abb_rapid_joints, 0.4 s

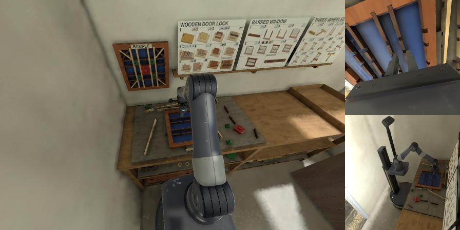R joints 2 56 68 -1 54 -91, 618 -19 95, 4 -2 -100, 100 0 4, 23. Torso joints 545. Base. Head -8 48. Camera 20 142 769, 66 -10 -74, -15 -99 0
MoveAbsJ [1.6,56.0,67.5,-1.5,54.2,-90.8], vmax, fine, tool0;
g_MoveTo 23.1;
Set_torso [544.9];
Set_base [0.0,0.0,0.0];
Set_head [-8.5,47.9];

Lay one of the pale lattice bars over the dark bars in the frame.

MoveAbsJ [-4.8,70.0,39.7,-10.2,66.5,-81.0], vmax, fine, tool0;
Set_base [0.0,0.2,0.0];
